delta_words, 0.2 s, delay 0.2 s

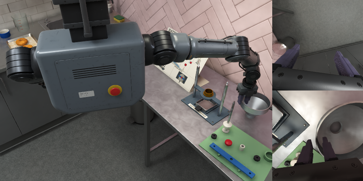R 577 1036 1067, 0 100 0, 100 0 7, 29. L -467 927 1326, 0 100 0, -99 0 -17, 94. Base. Camera 1159, -2 66 75, 100 3 0

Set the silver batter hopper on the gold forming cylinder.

R down 26 away 1 tipaway 0 L right 0 B500500500
